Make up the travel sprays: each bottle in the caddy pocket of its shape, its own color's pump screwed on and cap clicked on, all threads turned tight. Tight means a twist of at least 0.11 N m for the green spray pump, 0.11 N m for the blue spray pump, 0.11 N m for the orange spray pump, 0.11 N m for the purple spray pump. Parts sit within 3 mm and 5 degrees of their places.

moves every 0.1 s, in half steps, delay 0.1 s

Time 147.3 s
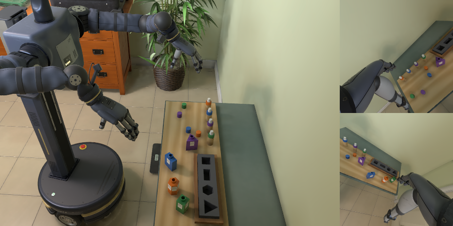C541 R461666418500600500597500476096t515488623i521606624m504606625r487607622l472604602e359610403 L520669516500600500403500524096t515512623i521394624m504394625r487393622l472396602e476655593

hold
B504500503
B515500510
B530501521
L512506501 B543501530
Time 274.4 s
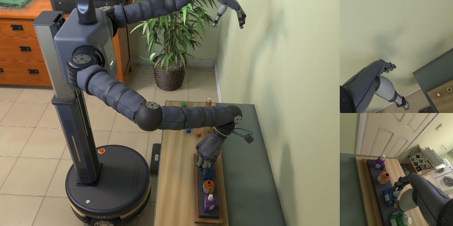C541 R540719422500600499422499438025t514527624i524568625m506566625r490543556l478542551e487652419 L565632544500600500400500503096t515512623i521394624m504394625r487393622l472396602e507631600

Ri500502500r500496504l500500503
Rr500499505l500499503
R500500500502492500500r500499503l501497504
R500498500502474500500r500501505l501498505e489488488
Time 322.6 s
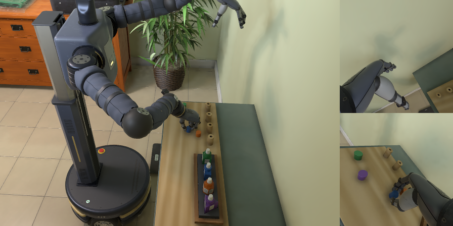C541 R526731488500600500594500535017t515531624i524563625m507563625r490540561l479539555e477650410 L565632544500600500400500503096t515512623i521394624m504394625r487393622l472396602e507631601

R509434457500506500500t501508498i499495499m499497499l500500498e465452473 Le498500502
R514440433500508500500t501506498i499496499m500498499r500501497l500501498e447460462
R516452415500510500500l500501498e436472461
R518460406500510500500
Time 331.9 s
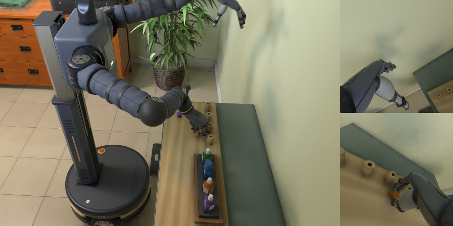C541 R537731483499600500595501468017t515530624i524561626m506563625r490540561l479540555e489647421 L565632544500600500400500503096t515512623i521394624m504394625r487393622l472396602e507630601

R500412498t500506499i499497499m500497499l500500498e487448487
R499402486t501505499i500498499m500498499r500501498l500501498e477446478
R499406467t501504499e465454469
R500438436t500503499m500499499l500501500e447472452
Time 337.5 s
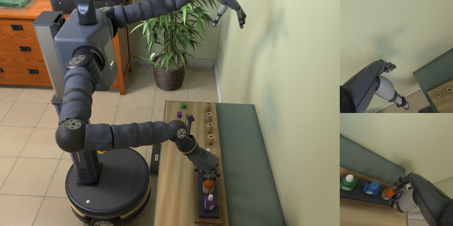C541 R535709406501600499595499468030t515526624i524570626m506571627r490540566l478539559e435645391 L565632544500600500400500503096t515512623i521394624m504394625r487393622l472396602e507631601

Ri500498499m500498499
hold
R500498502t500497500i500501499m500501499
R500488508i500503500
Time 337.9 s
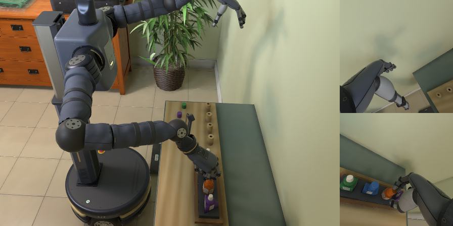C541 R534709407501600500595499468028t515526624i524568625m506569626r490540566l478539559e435645391 L565632544500600500400500503096t515512623i521394624m504394625r487393622l472396602e507631601

R497478523500498500500t500497500
R492484555500496500500
R486498585500496500500e515488505
R483510600500494502500
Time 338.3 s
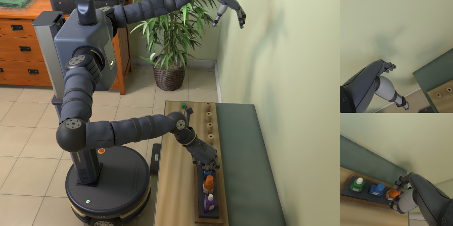C541 R533706418501600500595499470034t515522624i524571625m506571625r490540566l478539559e437644391 L565632544500600500400500503096t515512623i521394624m504394625r487393622l472396602e507630601

R484516606500492502500
R482522606500494500500
R484520604500494500500
R484518604500492500500e566484520
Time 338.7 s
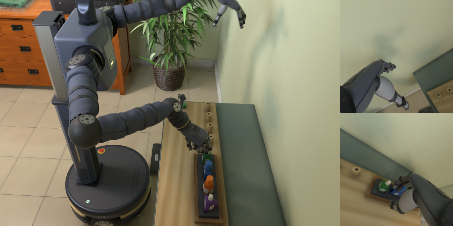C541 R529710441500600499597500475034t515522624i524571625m506571625r490540566l478539559e447642393 L565632544500600500400500503096t515512623i521394624m504394625r487393622l472396602e507630601

R482518606500492500500
R482518606500494502500
R482520606502494502500
R484520606502494500500e589500552
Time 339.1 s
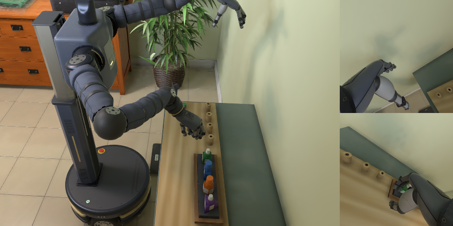C541 R525714465500600500598500480034t515522624i524571625m506571625r490540566l478539559e465641401 L565632544500600500400500503096t515512623i521394624m504394625r487393622l472396602e507630601

R484520606500494500500
R482518606500492502500
R482518606500492500500e584512576
R482518604500494500500e580516585
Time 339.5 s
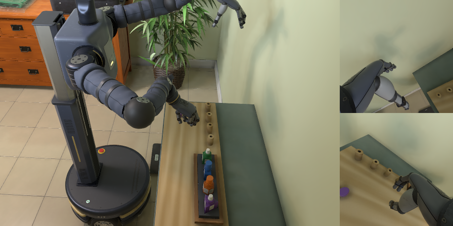C541 R521718488500600500599500485034t515522624i524571625m506571625r490540566l478539559e484642417 L565632544500600500400500503096t515512623i521394624m504394625r487393622l472396602e507630601

R484520604500494500500e573520589
R483520600500494500500e563524593
R485520591500494500500e549526585
R488522568e533526565
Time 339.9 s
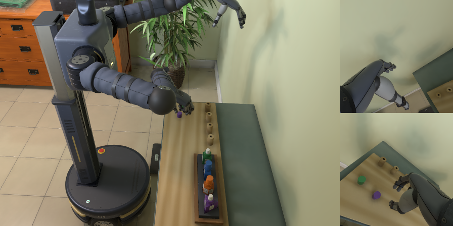C541 R517723510500600499599500489034t515522624i524571625m506571625r490540566l478539559e498648437 L565632544500600500400500503096t515512623i521394624m504394625r487393622l472396602e507631601

R492520539502496500500e516516537
R498512517e506510517
hold
R500500498
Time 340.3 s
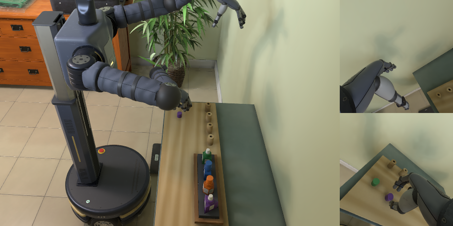C541 R516726516500600500600500491034t515522625i524571625m506571625r490540566l478539559e501650442 L565632544500600500400500503096t515512623i521394624m504394625r487393622l472396602e507631601

hold
hold
hold
R498510500498500500500
R498520500
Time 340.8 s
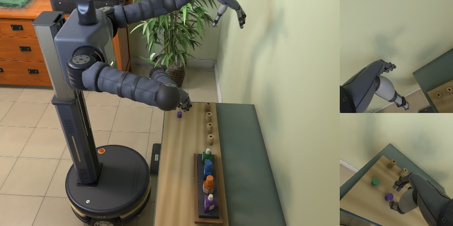C541 R516726515500600500600500491034t515522624i524571625m506571625r490540566l478539559e500650442 L565632544500600500400500503096t515512623i521394624m504394625r487393622l472396602e507631601

R498528500
R500528500t500505500i500496500m500496500
R500524500t500506500i500495500m500495500
R500516500t500506500i500495500
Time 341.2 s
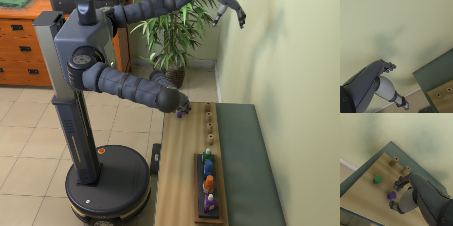C541 R516732516500600499600500491030t515524625i524570625m506569625r490540566l478539559e501655443 L565632544500600500400500503096t515512623i521394624m504394625r487393622l472396602e507631601

R500510500t500505500i500495500m500495500
R500506500t500504499i499498500m500498500
Rt501514496i499493498m500493498r500500498l501500498
Rt502522492i498490497m499490496r500500497
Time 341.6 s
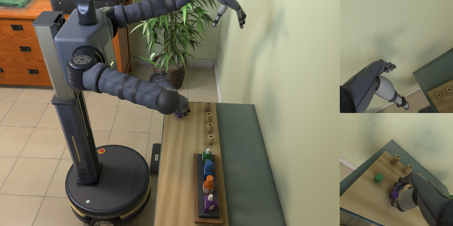C541 R516734516500600499600500491020t515530624i524565625m506565625r490540566l478539559e501656443 L565632544500600500400500503096t515512623i521394624m504394625r487393622l472396602e507631601

Rt502520493l501501497
Rt502518494i499490497m500490496r500500497
R500496498t502516495r500500497l501500498
R501484494t502515495i499491497m500491496l500500498e499484496
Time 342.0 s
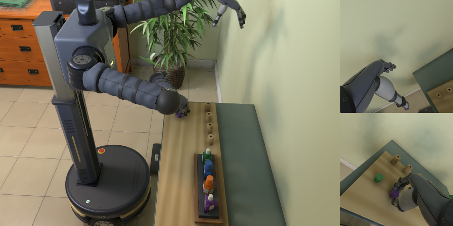C541 R516734516500600499600500491016t515533623i524564625m506564625r490540562l479540556e500656443 L565632544500600500400500503096t515512623i521394624m504394625r487393622l472396602e507631601

R502470483500502500500t502514496i498493498m499492497r500500497l500500498e497470484
R508462451t502513496m499493497l500500498
R512462422500504500500t502512496i499494498r500501497l500501498
R516466402t502512497m500494498l500501498
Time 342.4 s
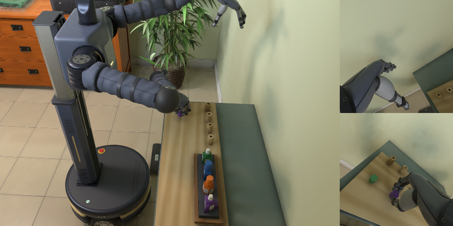C541 R517727508500600499599500490017t515532624i523563625m506564625r491540559l479540554e496649433 L565632544500600500400500503096t515512623i521394624m504394625r487393622l472396602e507631601

R516470394500504500500t501511497e434462404
R516472394500504502500t501512497r499501499l500501499e425464410
R516474396500504500500e415476412
R516474396500504500500t501512497i499495499r499501499l500501499e409482420
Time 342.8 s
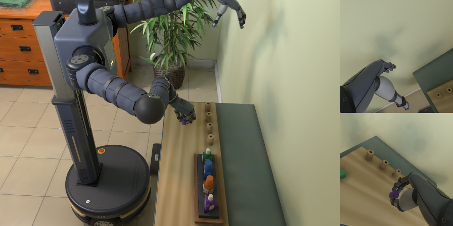C541 R521721485499600500599501487017t515532624i524563625m506564625r490541557l478541552e480642412 L565632544500600500400500503096t515512623i521394624m504394625r487393622l472396602e507631601

R518474394498504500500t501511497r500501499e409482432
R518474394498504500500t501510497m500495498e410488442
R518474396500504500500t501509497r500501499e409494450
R516474396500504500500t501508498i499496499m500496499
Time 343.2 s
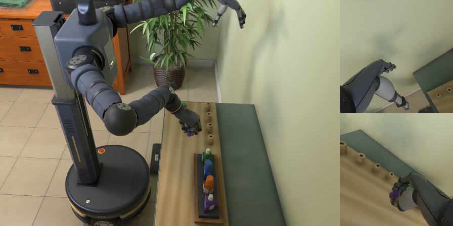C541 R525715461499600499599501484017t515532624i524563625m506564625r490542556l478542551e459640398 L565632544500600500400500503096t515512623i521394624m504394625r487393622l472396602e507630601

R516472396500504500500t501507498
R518472394500506500500t501508498
R518472394m500496498
R518474394498504498500
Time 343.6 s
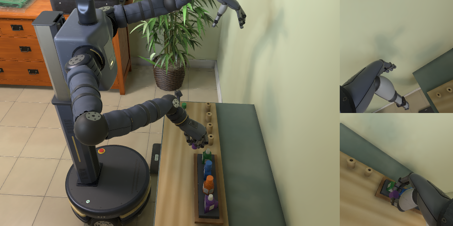C541 R529709438499600500598501480017t515531624i524564625m506564625r490543556l478542551e442642392 L565632544500600500400500503096t515512623i521394624m504394625r487393622l472396602e507630601

R518474396498504498500
R516474396498504500500
R516472396500504500500
R518472396500504500500
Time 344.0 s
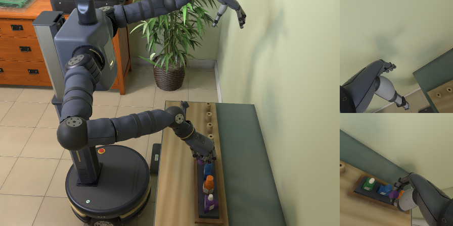C541 R533703415499600499597500477017t515531624i524564625m506564625r490543556l478542551e434644391 L565632544500600500400500503096t515512623i521394624m504394625r487393622l472396602e507630601

R518476396498504500500
R516496402498504500500
R514516415
R509532447500502498500
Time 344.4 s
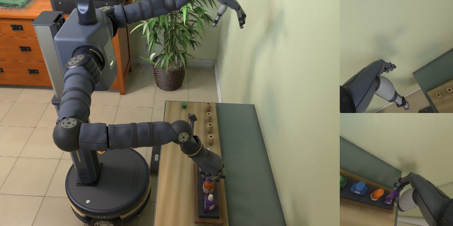C541 R537701392499600500597501474017t515531624i524564625m506564625r490543556l478542551e434644391 L565632544500600500400500503096t515512623i521394624m504394625r487393622l472396602e507630601

R502536479e506496501 Le500500498
R499524496
hold
hold
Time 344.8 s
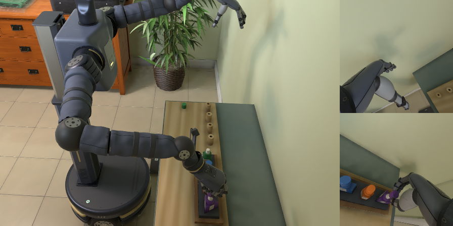C541 R538706387500600500597500474017t515531624i524564625m506564625r490543556l478542551e435644391 L565632544500600500400500503096t515512623i521394624m504394625r487393622l472396602e507631601

hold
R500504500
R500508502502500502500
R500514502
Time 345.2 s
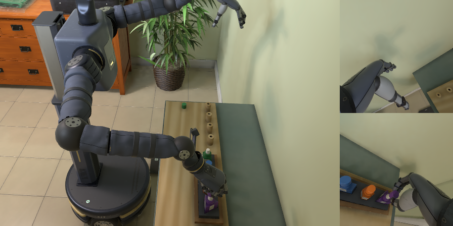C541 R538707387500600500597500474017t515531624i524564625m506564625r490543556l478542551e436644391 L565632544500600500400500503096t515512623i521394624m504394625r487393622l472396602e507631601

R500518502502500500500
R500518500
R500518500
R500516500
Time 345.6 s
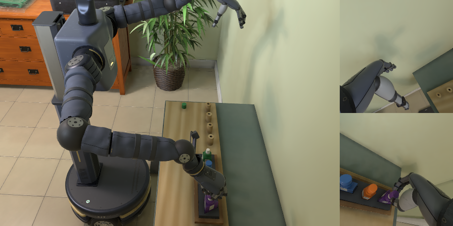C541 R538711388500600501597501474017t515531624i524564625m506564625r490543556l478542551e436644391 L565632544500600500400500503096t515512623i521394624m504394625r487393622l472396602e507631601

R500512502t501507498
R498508500t500502500i500499500m500499500
R498506500t500499500i500501500m500501500
R500502500t500498500i500502500m500502500
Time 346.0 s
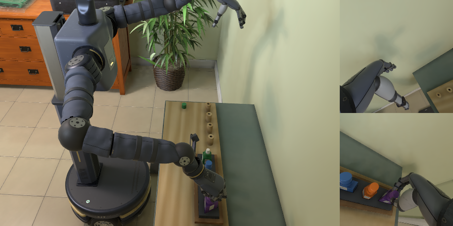C541 R538713388500600501597501474019t514530624i524564625m506564625r490543556l478542551e437644391 L565632544500600500400500503096t515512623i521394624m504394625r487393622l472396602e507631601

R500498500t500497500i500503500m500503500
R500494500
R500490500t500498500r500500501l500500501
R498482500498500500500r500499504l500498504
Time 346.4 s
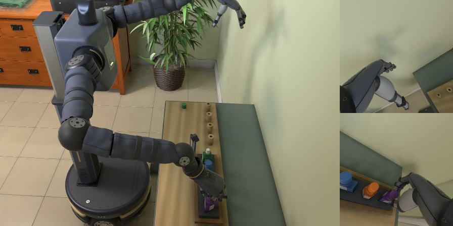C541 R538713388500600501597501474024t514528624i524567625m506567625r490543556l478542551e437644391 L565632544500600500400500503096t515512623i521394624m504394625r487393622l472396602e507631601

R497476503t501498500r500497505l500499503
R493480504498500500500i500501500r500498506l501498505
R484488503r500499503l500500503
R480496504r500500502l500500503
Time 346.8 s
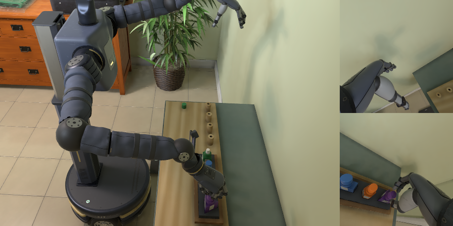C541 R537709388499600500597500474026t515526624i524567625m506567625r490540562l478540556e434644391 L565632544500600500400500503096t515512623i521394624m504394625r487393622l472396602e507631601

R480502504r500500502l500500502
R489508505
R496514501r500500502
R500516500r500500502l501500501
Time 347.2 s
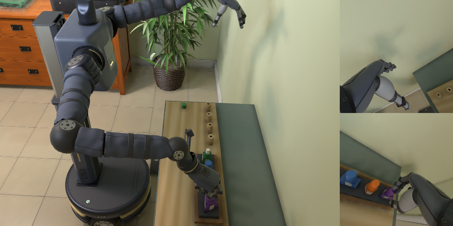C541 R533709389499600500596500474027t515526624i524568625m506567625r490540564l478540558e431645390 L565632544500600500400500503096t515512623i521394624m504394625r487393622l472396602e507631601

R498522500
R496526499m501502501
R496530499l500499501
R496532499
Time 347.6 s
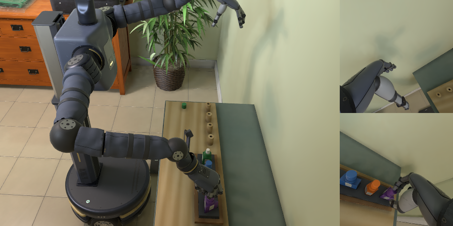C541 R534710389502600499596498474025t515526624i523566625m506566624r490540566l479540559e431646390 L564632544500600500400500503096t515512623i521394624m504394625r487393622l472396602e507631601

Ri501503501m500504502
R495524497i501504502
R495516497m500505503
R495504497i501506502
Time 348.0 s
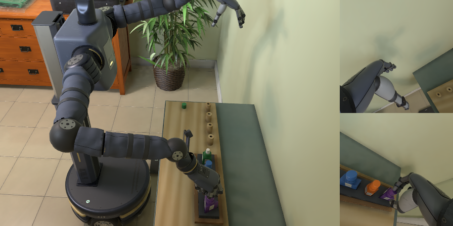C541 R534710389502600499597498474025t515526624i523565624m506567624r490540566l478539560e431646390 L564632544500600500400500503096t515512623i521394624m504394625r487393622l472396602e507631601

R497496497i501506502
R500496498
hold
hold
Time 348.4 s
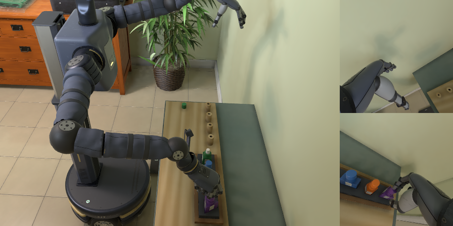C541 R533709389500600500596500474029t515526624i524570627m506570626r490540566l478539560e431646390 L565632544500600500400500503096t515512623i521394624m504394625r487393622l472396602e507631601

Ri500499499m500499499
Ri500498499m500498499
Ri500498499
R502500502
R500506502
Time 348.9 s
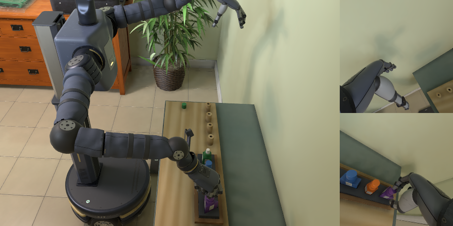C541 R533709389499600500597501474028t515526624i524569626m506569626r490540566l478539560e431646390 L565632544500600500400500503096t515512623i521394624m504394625r487393622l472396602e507631601

R500512500i500499500
R498520500
R498530500500500500500
R496536499i500501500
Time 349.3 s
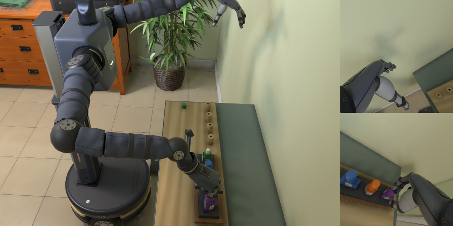C541 R534710389501600499596499474026t515526624i524567625m506567625r490540566l478539560e432646390 L565632544500600500400500503096t515512623i521394624m504394625r487393622l472396602e507631601

R495540497
R493540497
Ri500503502m500503502
R492530500i500504502m501504502
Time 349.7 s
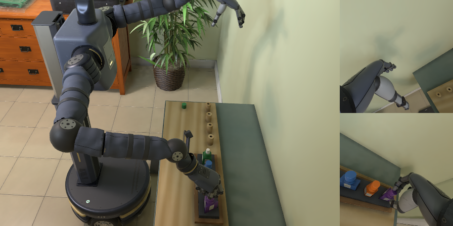C541 R534710389504600499596496474025t515526624i523565624m506565624r490540566l478539560e431646390 L564631544500600500400500503096t515512623i521394624m504394625r487393622l472396602e507631601

R492520500i501504502m501505502
R493506497i501504502m501504502
R495496497
R498494498m500502502
